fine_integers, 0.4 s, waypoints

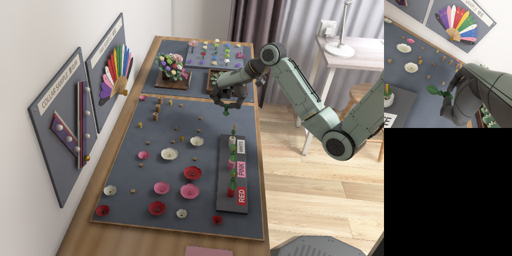R 584 -82 93, 1 2 -100, 99 17 2, 6, tips 22 37 128, 24 71 130, 8 53 79, -13 50 69. Base. Camera 205 868 809, 37 -68 -63, -86 -50 4
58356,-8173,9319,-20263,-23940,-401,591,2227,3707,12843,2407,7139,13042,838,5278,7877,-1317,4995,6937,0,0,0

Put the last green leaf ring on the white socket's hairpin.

51899,399,14165,-20346,-23907,-52,0,2297,3939,12717,2457,6830,12912,836,5237,7942,-1314,4985,7016,13,-1,0
